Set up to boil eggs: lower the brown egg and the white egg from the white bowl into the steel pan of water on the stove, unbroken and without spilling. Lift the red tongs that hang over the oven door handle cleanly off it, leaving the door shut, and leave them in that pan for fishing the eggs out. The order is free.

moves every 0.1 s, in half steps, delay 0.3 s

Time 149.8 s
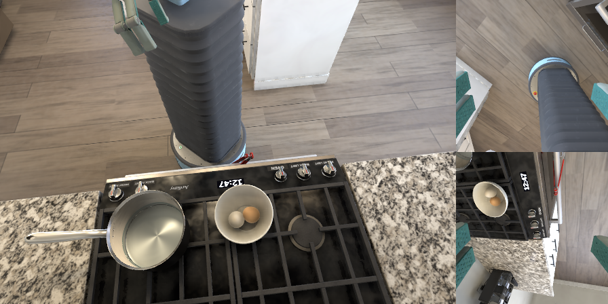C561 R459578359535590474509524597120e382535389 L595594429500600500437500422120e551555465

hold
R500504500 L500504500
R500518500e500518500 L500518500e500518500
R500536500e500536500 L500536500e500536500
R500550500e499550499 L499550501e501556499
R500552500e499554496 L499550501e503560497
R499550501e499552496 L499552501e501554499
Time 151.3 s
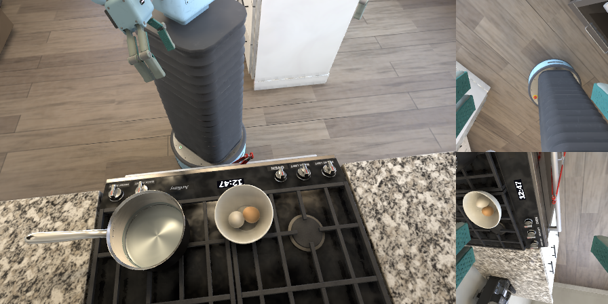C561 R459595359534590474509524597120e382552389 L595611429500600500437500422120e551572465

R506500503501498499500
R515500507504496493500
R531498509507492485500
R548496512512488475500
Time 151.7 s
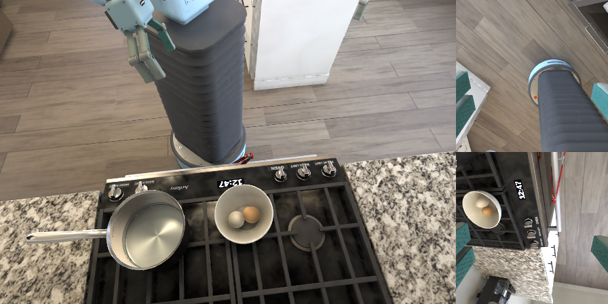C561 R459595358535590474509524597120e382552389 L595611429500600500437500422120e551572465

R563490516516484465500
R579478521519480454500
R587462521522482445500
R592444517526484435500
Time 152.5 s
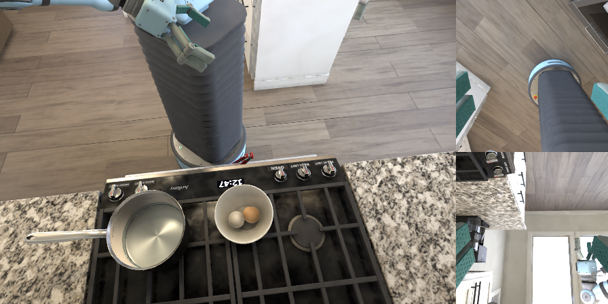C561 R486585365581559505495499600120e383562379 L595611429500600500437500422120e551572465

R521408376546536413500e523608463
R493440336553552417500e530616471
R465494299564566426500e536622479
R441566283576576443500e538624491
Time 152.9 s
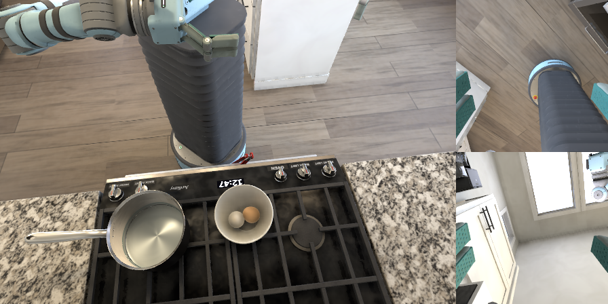C561 R498564353600498505495474596120e386581369 L595611429500600500437500422120e551572465

R426624290588580459500
R425644329602570464500
R447614389612548455500 L500500503
R496568459617522447500
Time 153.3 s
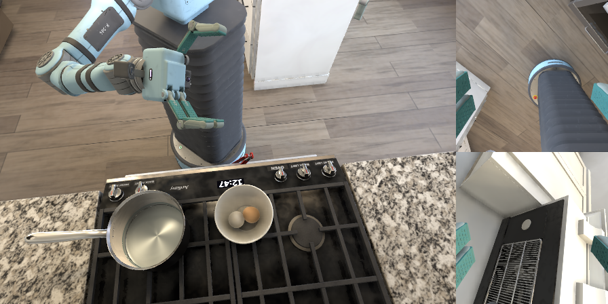C561 R490568309578464448514429569120e393606365 L595611429500600500437500422120e551572465

R555536525615494455500
R601516586609468466500
R606502609609466463500
R571508564617496450500
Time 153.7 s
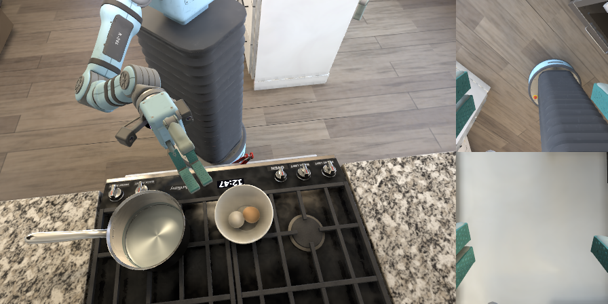C561 R483589290554506416493401489120e408621363 L595611429500600500437500422120e551572465

R528528495611538447500
R503546458604562452500
R492556452597572456500
R492560460588576461500
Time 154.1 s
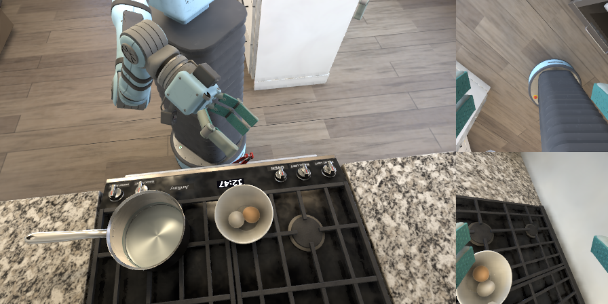C561 R501592305571543444469448420120e432617358 L596611430500600500437500422120e551573465

R495560472582578464500
R497556483574574470500
R500554492568572475500
R500552497560570481500
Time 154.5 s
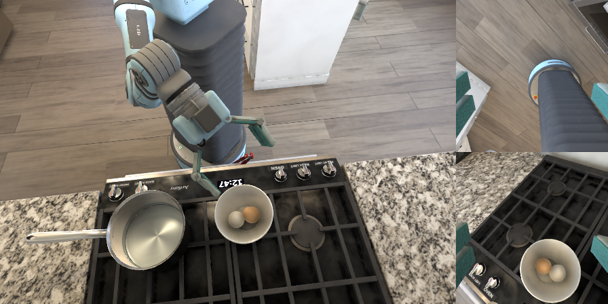C561 R501604296559562448423523440120e443614358 L595611429500600500437500422120e551573465

R499550501554568484500
R499544504548564486500
R500538508543558489500
R500532511535550493500
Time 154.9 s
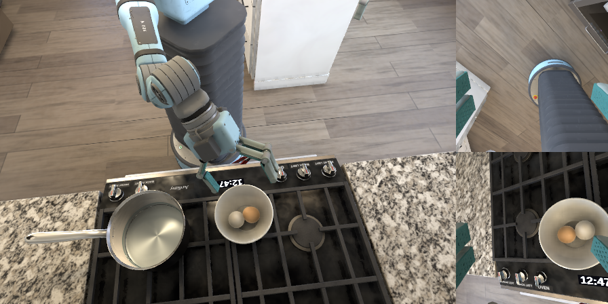C561 R501616295546577456416554506120e450611359 L596611429500600500437500422120e551573465

R500526514530546496500
R500522514523538497500
R500518511517530497500
R500514508516524499500
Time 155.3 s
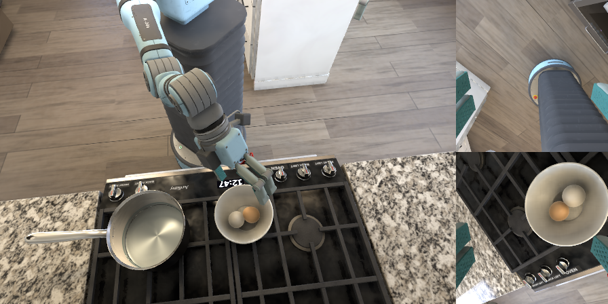C561 R501624297535587465433549556120e456608360 L596611429500600500437500422120e551573465

R500508506511518500500
R500504506506510500500
R500502503
hold
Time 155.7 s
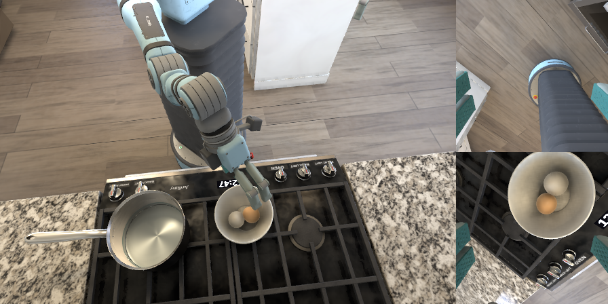C561 R502628299529591470449541575120e459606361 L595611429500600500437500422120e551573465

hold
hold
R503520497500500500460
R507542493500498500460
R511566489500498500460
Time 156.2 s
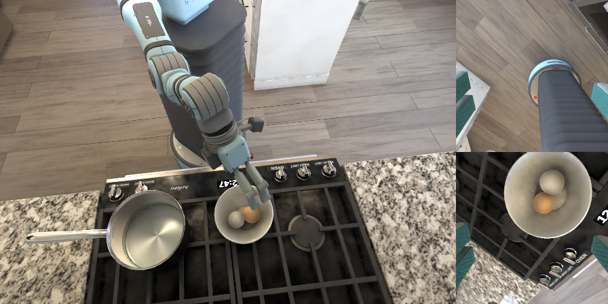C561 R502628299528591470451540577120e459606361 L595611429500600500437500422120e551573465

R513582485500498500460
R513588485500498500462
R513578487499498499500
R510564490499498499500
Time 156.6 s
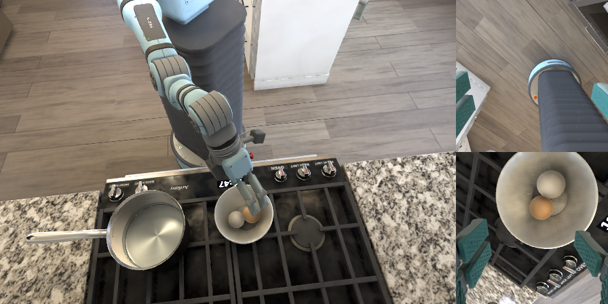C561 R503640297528592471450540577081e459609362 L595611429500600500437500422120e551573465

R507544493
R507532493
R506526494
R503514497
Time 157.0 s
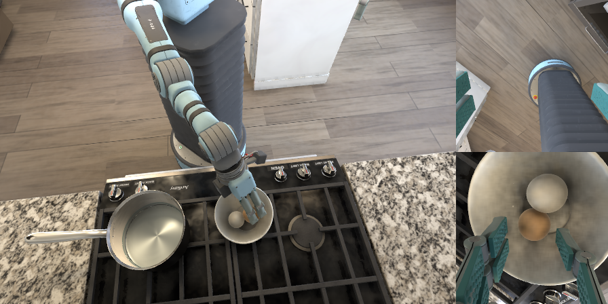C561 R506655295529592472449539576053e460611363 L596611429500600500437500422120e551573465

hold
hold
hold
R500498500500500500486
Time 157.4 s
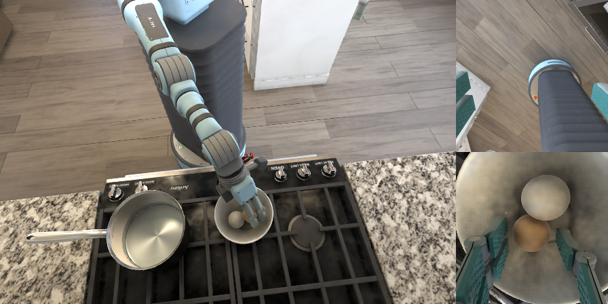C561 R507660294529591472449540576053e461609363 L596611429500600500437500422120e551573465

hold
R500500500
hold
hold
hold
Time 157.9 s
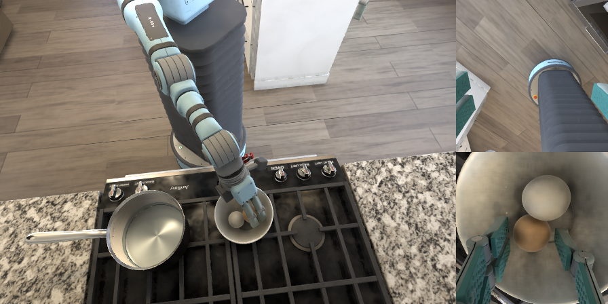C561 R507660294529591472449540576050e462609363 L595611429500600500437500422120e551573465

R497482503
R491462506
R483442508500504500500
R470430510503508497500
R452426505507518496500
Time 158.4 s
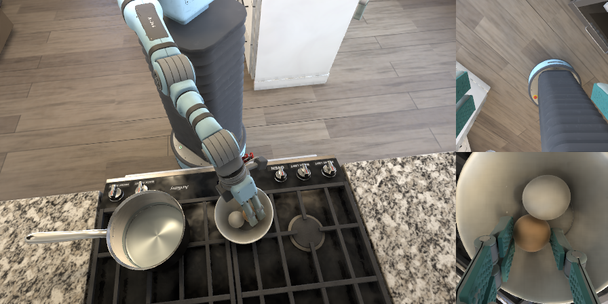C561 R507659294529591472449540576040e461609363 L596611429500600500437500422120e551573465

R431428498510528493500
R419436492513532490500
R412442488513534490500
R408450483511534492500
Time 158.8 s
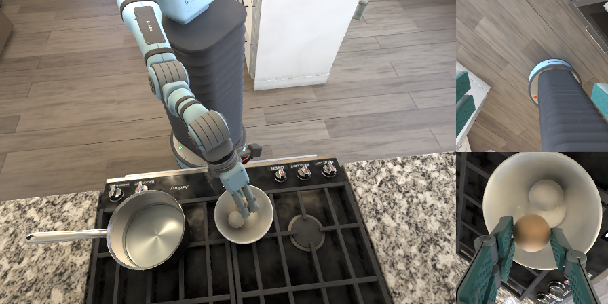C561 R500644295528591471455539580040e456612362 L596611429500600500437500422120e551573465

R405460481513534493500
R401472476514534492500
R403482475513532490500
R410496476510530493500
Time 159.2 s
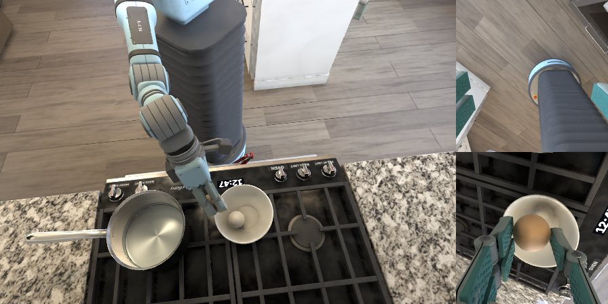C561 R482632293528592471480535591040e445609357 L595611429500600500437500422120e551573465

R421510477510526496500
R445520481509520497500
R470520487504514499500
R487512496501508501500
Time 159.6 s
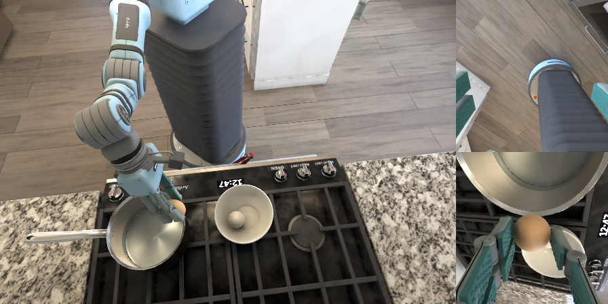C561 R461628287528592474504526596040e434603355 L595611429500600500437500422120e551573465

R497504500
hold
hold
R501520496500504500500
